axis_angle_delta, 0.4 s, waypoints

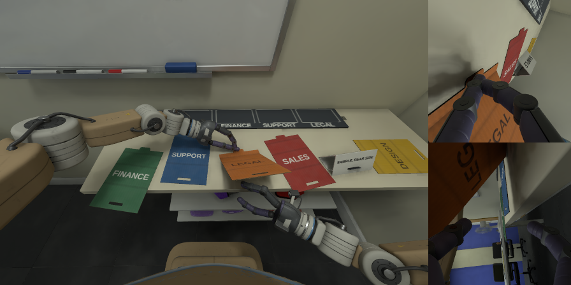R 292 -87 788, 53 85 -7, -14 1 -99, 66, tips 0 -42 146, 0 41 147. L 478 -81 800, -2 -92 -40, 33 -38 86, 0, tips 0 -17 141, 0 -26 158. Base. Head 0 50. Camera 112 -1 1237, 64 0 -77, 0 -100 0

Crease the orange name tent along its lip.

right position: -0.4 -1.2 -1.7; rotation: 0.01 -0.28 0.96 6.5; gripper: 6.6; thumb: 0.0 0.1 0.0; index: 0.0 0.0 0.0
left position: 0.0 -0.2 0.2; rotation: 0.07 0.07 0.99 7.4; thumb: 0.0 -1.7 -1.4; index: 0.0 0.4 0.0
base: 0.0 0.0 0.0
